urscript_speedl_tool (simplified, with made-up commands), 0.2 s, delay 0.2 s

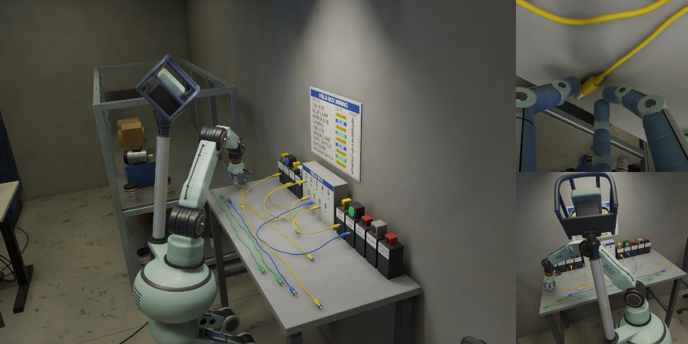R -171 907 2145, -4 97 24, -93 6 -37, 20, tips 0 -34 146, 9 5 147, -9 5 147. Base. Camera 937, -3 37 93, 100 7 0

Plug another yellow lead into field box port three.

speedl(in_tool([0.005, 0.001, 0.021, 0.00, 0.00, 0.00]), a=5)
rq_move(216)
set_thumb([0.000, 0.000, 0.000])
set_index([0.015, 0.014, 0.009])
set_middle([0.000, 0.000, 0.000])
set_base([0.000, 0.000, 0.00])
